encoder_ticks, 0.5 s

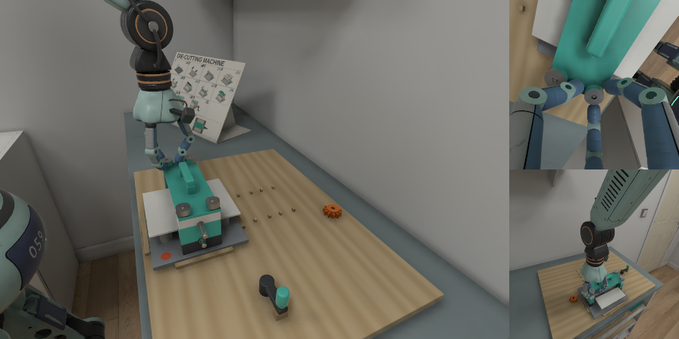R joints -6 14 131 -2 30 -169, 354 35 972, 0 -1 -100, -100 6 -1, 30, tips 0 -23 146, 20 12 146, -20 11 146. Torso joints 313. Base. Camera 308 -504 1237, 37 79 -49, 91 -41 3
1980,2209,3534,2025,2391,127,30,0,-23,146,20,12,146,-20,11,146,313,0,0,2048

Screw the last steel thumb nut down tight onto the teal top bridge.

1980,2210,3533,2025,2394,356,17,0,-16,146,14,8,147,-15,8,146,313,0,0,2048
